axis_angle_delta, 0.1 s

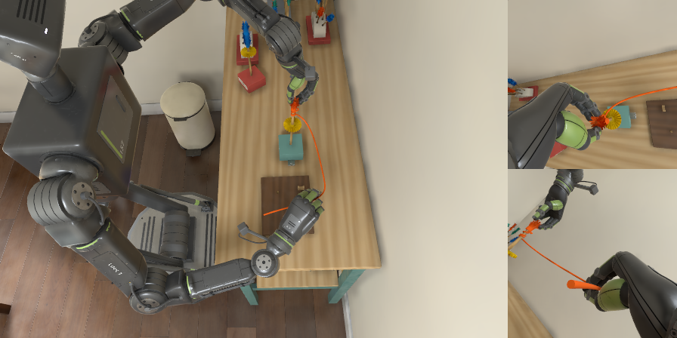R 571 -123 191, 59 67 -44, 29 33 90, 0, tips 15 43 124, 23 49 125, 6 48 125, -10 43 56, -22 42 51. L 540 129 281, -30 -16 -94, -83 -44 34, 13, tips 12 -33 124, 24 -60 125, 6 -61 125, -10 -42 56, -22 -42 51. Base. Camera 471 -515 1056, -6 48 -87, 100 -2 -8

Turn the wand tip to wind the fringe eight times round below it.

right position: -0.1 0.3 0.0; thumb: 0.2 1.5 -0.6; index: -0.2 -0.8 -0.3; middle: -0.1 -0.7 -0.4; ring: 0.0 0.0 0.0; little: 0.0 0.0 0.0
left position: -0.2 -0.1 -0.1; rotation: 0.00 0.02 1.00 26.5; gripper: 0.0; thumb: 0.5 -1.5 -0.5; index: -0.1 0.5 -0.2; middle: 0.0 0.8 -0.3; ring: 0.0 -0.2 -0.1; little: 0.0 0.0 0.0
base: 0.0 0.0 0.0
